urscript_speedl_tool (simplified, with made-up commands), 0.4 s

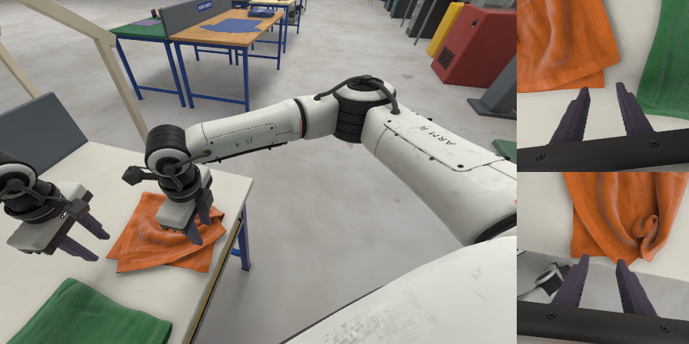R -137 460 252, -2 100 4, 22 -4 97, 42. L -385 481 222, -3 100 4, -4 4 -100, 41. Base. Head -24 46. Camera 1362, 0 72 70, 100 0 0

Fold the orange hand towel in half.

right: speedl(in_tool([-0.013, -0.107, 0.043, -0.10, -0.04, -0.20]), a=5)
right: rq_move(165)
left: speedl(in_tool([-0.021, -0.024, 0.034, 0.10, 0.06, 0.13]), a=5)
left: rq_move(163)
set_base([0.000, 0.000, 0.000])
set_head([0.00, 0.00])
